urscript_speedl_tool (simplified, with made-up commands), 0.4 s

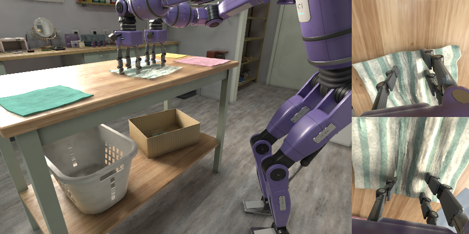R -99 192 1107, -1 100 0, -87 0 49, 62. L -198 192 934, -1 100 0, -87 0 49, 61. Camera 1063, 0 41 91, 100 -1 0

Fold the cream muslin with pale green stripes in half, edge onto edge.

right: speedl(in_tool([0.000, -0.001, 0.000, 0.01, -0.02, 0.00]), a=5)
right: rq_move(138)
left: speedl(in_tool([0.000, 0.000, -0.002, 0.01, -0.01, 0.00]), a=5)
left: rq_move(138)
